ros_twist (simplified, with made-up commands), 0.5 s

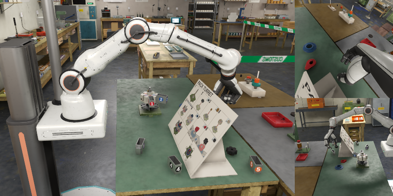R 752 30 992, -33 13 -93, 84 49 -23, 51, tips 21 30 177, 34 102 178, 9 102 178, -14 57 94, -31 56 84. Base. Camera 269 -1055 1489, 11 92 -38, 99 -11 1

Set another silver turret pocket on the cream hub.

twist: {linear: {x: 0.030, y: -0.112, z: -0.090}, angular: {x: 0.06, y: 0.03, z: -0.16}}
gripper: {position: 0.051}
thumb: {thumb_x: 0.000, thumb_y: 0.000, thumb_z: 0.000}
index: {index_x: 0.000, index_y: 0.000, index_z: 0.000}
middle: {middle_x: 0.000, middle_y: 0.000, middle_z: 0.000}
ring: {ring_x: 0.000, ring_y: 0.000, ring_z: 0.000}
little: {little_x: 0.000, little_y: 0.000, little_z: 0.000}
cmd_vel: {linear: {x: 0.000, y: 0.000}, angular: {z: 0.000}}
